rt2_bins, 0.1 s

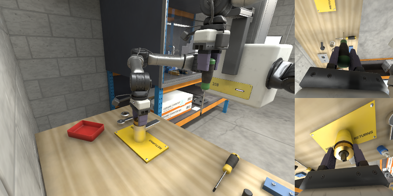R 532 -127 116, 0 0 -100, -9 -100 0, 49. L 393 69 366, -1 2 -100, -99 12 1, 28. Base. Camera 804 343 426, -52 -78 -36, -84 55 2

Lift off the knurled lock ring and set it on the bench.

0 128 128 128 128 128 171 150 128 128 128 128 128 128 255 128 128 128
